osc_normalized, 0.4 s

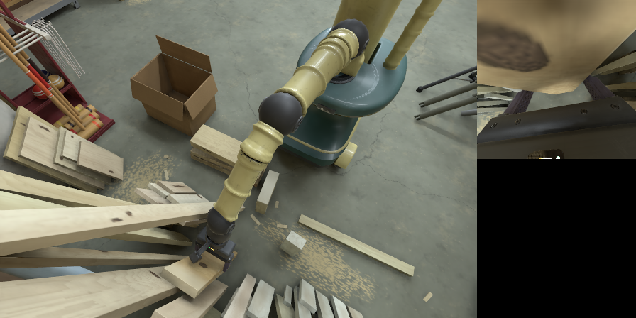R 761 -51 262, 36 2 -93, 6 -100 1, 94. Camera 812 80 1112, -43 -26 -87, -53 85 0

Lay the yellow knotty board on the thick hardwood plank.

[-0.061, 0.072, 0.096, -0.013, 0.006, -0.096, -0.52]
